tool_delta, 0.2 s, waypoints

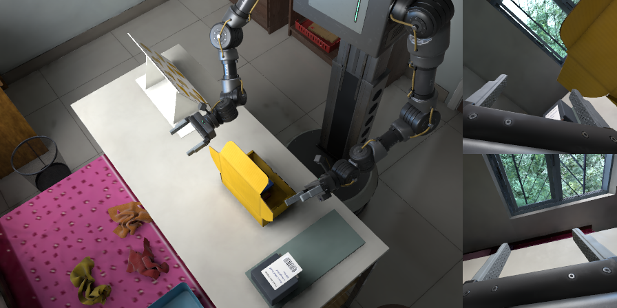R -283 1336 925, -81 14 -57, -57 -1 82, 110. L 116 1290 648, -84 -14 -52, -34 88 32, 110. Base. Camera 1522, -6 84 54, 100 7 0

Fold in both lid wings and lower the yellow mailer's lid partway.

R500500501 L457486522500495481500 B500500500
